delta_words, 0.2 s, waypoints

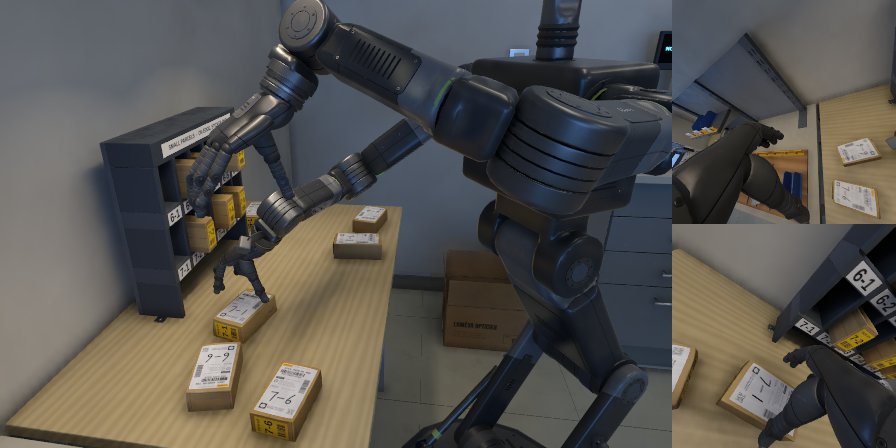R -222 533 871, 0 100 0, -91 0 40, 96, tips 15 -12 123, 24 106 124, 6 107 125, -10 41 66, -22 39 60. L -128 209 583, 0 100 0, 94 0 33, 96, tips 15 12 123, 21 -106 124, 4 -106 125, -13 -107 122, -28 -104 102. Base. Camera 1412, -1 40 92, 100 3 0

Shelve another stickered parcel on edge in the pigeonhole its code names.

R right 1 down 9t500499500m500500500l500500500 L right 0 B500500500
